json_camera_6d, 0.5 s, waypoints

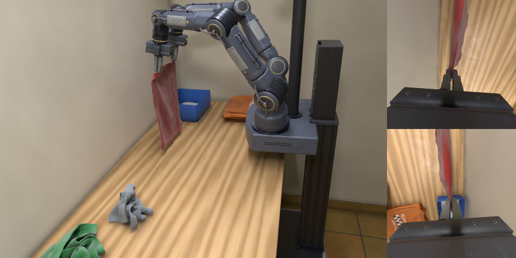R -100 -359 1750, -12 88 46, -96 -22 19, 5. L -160 -268 1557, -12 88 46, 96 23 -19, 4. Base. Camera 809, -5 -91 -41
{"right": {"position": [-0.100, -0.359, 1.750], "rotation": [-0.267, 0.414, -0.870, -0.957, -0.223, 0.187], "gripper": 0.005}, "left": {"position": [-0.160, -0.268, 1.557], "rotation": [0.269, -0.412, 0.871, 0.955, 0.230, -0.186], "gripper": 0.004}, "base": [0.000, 0.000, 0.000]}

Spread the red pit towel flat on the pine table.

{"right": {"position": [-0.183, -0.361, 1.767], "rotation": [-0.277, 0.410, -0.869, -0.914, -0.393, 0.106], "gripper": 0.004}, "left": {"position": [-0.245, -0.270, 1.574], "rotation": [0.280, -0.408, 0.869, 0.911, 0.399, -0.106], "gripper": 0.006}, "base": [0.000, 0.000, 0.000]}
